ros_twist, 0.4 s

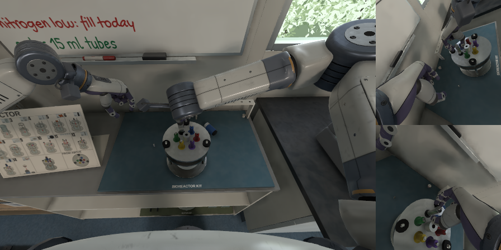R 479 24 1028, 0 0 -100, 100 1 0, 31, tips 15 24 124, 24 70 125, 6 70 125, -10 41 64, -22 40 58. L 473 216 1096, 0 0 -100, -65 76 0, 22, tips 15 -21 125, 15 -73 126, 6 -43 74, -10 -40 66, -21 -39 60. Base. Head 0 50. Camera 127 0 1435, 64 0 -77, 0 -100 0

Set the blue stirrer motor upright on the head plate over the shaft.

right_twist: {linear: {x: 0.000, y: 0.000, z: 0.027}, angular: {x: 0.00, y: 0.00, z: 0.00}}
right_gripper: {position: 0.031}
right_thumb: {thumb_x: 0.000, thumb_y: 0.000, thumb_z: 0.000}
right_index: {index_x: 0.000, index_y: 0.000, index_z: 0.000}
right_middle: {middle_x: 0.000, middle_y: 0.000, middle_z: 0.000}
right_ring: {ring_x: 0.000, ring_y: -0.002, ring_z: 0.002}
right_little: {little_x: 0.003, little_y: -0.001, little_z: 0.004}
left_twist: {linear: {x: 0.000, y: 0.000, z: 0.000}, angular: {x: 0.00, y: 0.00, z: 0.00}}
left_gripper: {position: 0.022}
left_thumb: {thumb_x: 0.000, thumb_y: 0.000, thumb_z: 0.000}
left_index: {index_x: 0.000, index_y: 0.000, index_z: 0.000}
left_middle: {middle_x: 0.000, middle_y: 0.000, middle_z: 0.000}
left_ring: {ring_x: 0.000, ring_y: 0.000, ring_z: 0.000}
left_little: {little_x: 0.000, little_y: 0.000, little_z: 0.000}
cmd_vel: {linear: {x: 0.000, y: 0.000}, angular: {z: 0.000}}
head: {pan: 0.00, tilt: 0.00}
